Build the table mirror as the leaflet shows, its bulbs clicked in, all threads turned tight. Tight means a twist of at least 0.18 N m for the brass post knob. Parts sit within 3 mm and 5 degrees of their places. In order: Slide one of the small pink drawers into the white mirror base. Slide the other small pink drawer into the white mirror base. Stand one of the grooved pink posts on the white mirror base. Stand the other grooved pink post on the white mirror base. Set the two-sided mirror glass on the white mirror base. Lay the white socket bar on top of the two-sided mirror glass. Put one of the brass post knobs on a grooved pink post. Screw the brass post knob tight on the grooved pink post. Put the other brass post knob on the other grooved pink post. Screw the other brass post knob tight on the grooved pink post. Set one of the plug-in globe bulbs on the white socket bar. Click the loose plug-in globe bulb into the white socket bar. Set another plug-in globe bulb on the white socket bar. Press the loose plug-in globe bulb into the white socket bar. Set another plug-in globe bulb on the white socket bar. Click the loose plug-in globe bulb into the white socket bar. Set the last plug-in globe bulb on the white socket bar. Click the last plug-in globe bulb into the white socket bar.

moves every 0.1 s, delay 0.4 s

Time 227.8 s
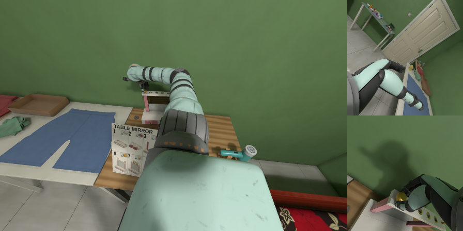C546 R454619427500600500528500596019t513523605i518555605m503554605e508561362 L394591220470499595591471529081t513510603i518411604m503411605e474625142 E420545

hold
Rt502529487i499479492
Rt503530487
Rt503533484i498477490m501489495
Rt503534483i498476489
hold
Rt505538479i501473487m502487494
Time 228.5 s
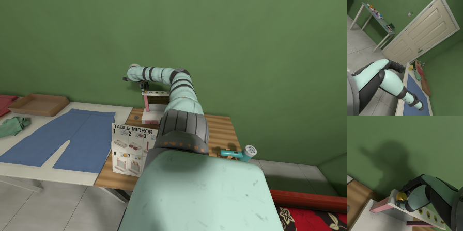C546 R454619427500600500528500596018t513524604i518555606m502554605e508561362 L394591220470499595591471529081t513510603i518411604m503411605e474625142 E420545

R501498499500502500500t505537480i496474488
R501498499500507500500
R501497499500511500500
R501497499500513500500
R502498498500513500500
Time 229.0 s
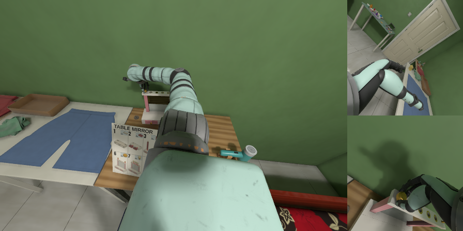C546 R454619427500600500529500596017t513524604i520554605m503554605e508561362 L394591220470499595591471529081t513510603i518411604m503411605e474625142 E420545

R502498498501513500500
R502498498501511500500t509536481i497476489
R502498499500507500500
Rt512535482i497478490
hold
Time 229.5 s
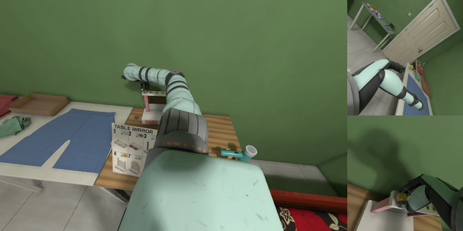C546 R454619427500600500550500587017t508524604i519553605m503555605e503564362 L394591220470499595591471529081t513510603i518411604m503411605e474625142 E420545

hold
Rt513536482
R503498498500501500500t514537481
R503498498500505500500
R503498498500509500500t515537480
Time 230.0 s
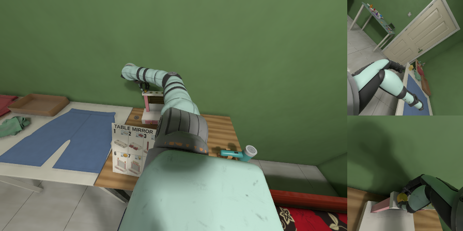C546 R454619427500600500555500584017t507524604i517553605m503555605e501565362 L395591220470499595591471529081t513510603i518411604m503411605e475625142 E420545

R503498499500510500500
R503498499500509500500
R503498498500506500500t516538479
R503498498500500500500
R503498499500492500500
R503498499500486500500
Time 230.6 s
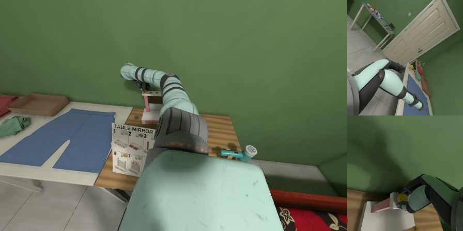C546 R454619427500600500564500577017t507523604i517553605m503555605e497567361 L395591220470499595591471529081t513510603i518411604m503411605e475625142 E420545

R503498499500483501500t516539478i500477489
R503498498500484500500
R502497498500491500500
Rt509538478i500475488
hold
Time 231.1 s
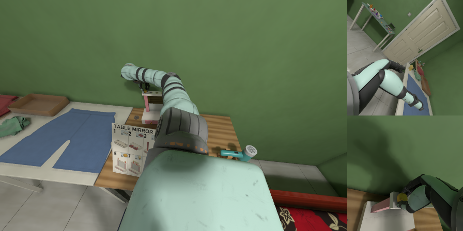C546 R454619427500600501553500584018t511523604i517554605m503554605e503565362 L395591220470499595591471529081t513510603i518411604m503411605e475625142 E420545

hold
Rt504526489i499482493m501492496
Rt501506498i499496499m500498499
Rt500499500i500501500m500501500
Rt500499500i500501500m500501500
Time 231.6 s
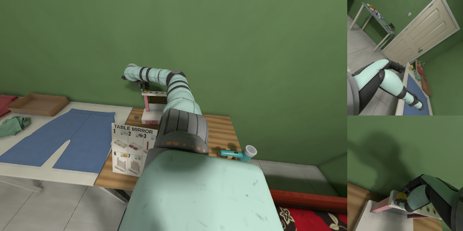C546 R454619427500600500543500590017t517524604i518555605m503553605e505563362 L394591220470499595591471529081t513510603i518411604m503411605e474625142 E420545

Rt500499500i500502500m500502500
Rt501499500i500502500m500502500
Rt499495500i500506500m500506500
Rt498496500m500505500
Rt497497500i500503500
Rt497500500i500499500
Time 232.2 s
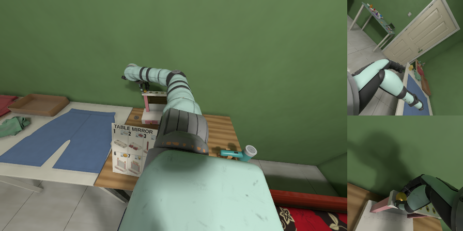C546 R454618427500600500543500590023t516521604i517558606m503556605e505563362 L394591220470499595591471529081t513510603i518411604m503411605e474625142 E420545

hold
hold
Rt499504500i500495500m501496500
R501498499t499509500i500490500m501490500
Rt500502500i500497500m500499500
Rt501513496i500491497m500497498
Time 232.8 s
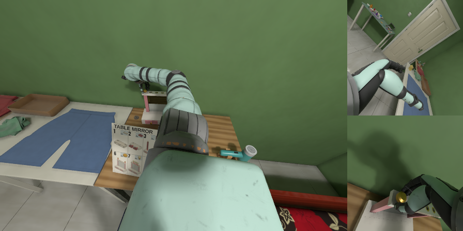C546 R454618427500600500544500590030t513518604i517561606m503561605e504563362 L394591220470499595591471529081t513510603i518411604m503411605e474625142 E420545

Rt503525491i499484494m500495497
Rt504533486i499478491m500490496
R501498499t503526490i499481493m500493498
Rt503527489i500479492m501492498
Rt503528488m501491497
Rt503529487i499478491
